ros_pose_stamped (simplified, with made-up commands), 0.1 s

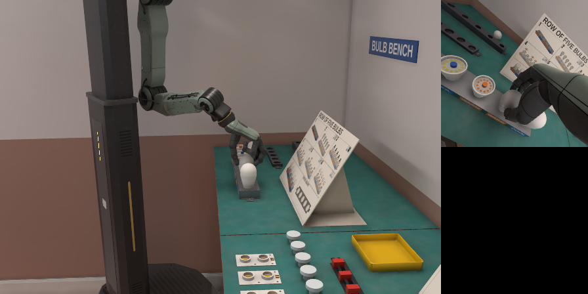R 261 -323 99, 0 0 -100, 88 -48 0, 47, tips 20 23 148, 31 89 150, 8 89 149, -13 51 68. Base. Camera -605 -1590 593, 49 82 -28, 86 -52 -2
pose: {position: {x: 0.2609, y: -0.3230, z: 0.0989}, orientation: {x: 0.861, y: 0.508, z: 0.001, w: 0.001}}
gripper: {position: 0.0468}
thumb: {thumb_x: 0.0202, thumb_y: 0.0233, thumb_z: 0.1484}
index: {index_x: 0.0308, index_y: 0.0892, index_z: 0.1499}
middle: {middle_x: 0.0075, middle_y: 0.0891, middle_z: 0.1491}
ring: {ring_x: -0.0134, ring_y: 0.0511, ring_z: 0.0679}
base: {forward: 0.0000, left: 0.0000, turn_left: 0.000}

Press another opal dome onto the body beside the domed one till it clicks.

pose: {position: {x: 0.2609, y: -0.3229, z: 0.0888}, orientation: {x: 0.861, y: 0.508, z: 0.000, w: 0.001}}
gripper: {position: 0.0318}
thumb: {thumb_x: 0.0231, thumb_y: 0.0538, thumb_z: 0.1403}
index: {index_x: 0.0291, index_y: 0.0725, index_z: 0.1459}
middle: {middle_x: 0.0073, middle_y: 0.0763, middle_z: 0.1455}
ring: {ring_x: -0.0134, ring_y: 0.0521, ring_z: 0.0679}
base: {forward: -0.0002, left: 0.0000, turn_left: 0.000}
